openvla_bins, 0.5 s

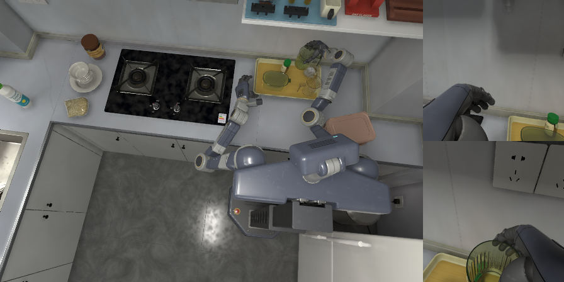R 505 -461 1350, -49 13 86, 19 -95 25, 80, tips 15 1 125, 21 97 125, 4 96 125, -13 93 122, -27 94 107. L 214 -280 1304, 57 -28 77, 37 93 7, 85, tips 15 3 124, 21 -96 125, 4 -97 125, -12 -98 122, -27 -96 107. Base. Camera 1422, -3 -30 -95

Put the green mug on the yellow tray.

124 135 152 128 120 105 175 128 128 128 128 128 128 128 128 128 128 128 128 128 128 128 128 128 128 128 128 128 223 128 128 128 128 128 128 128 128 128 128 128 128 128 128 128 128 128 128
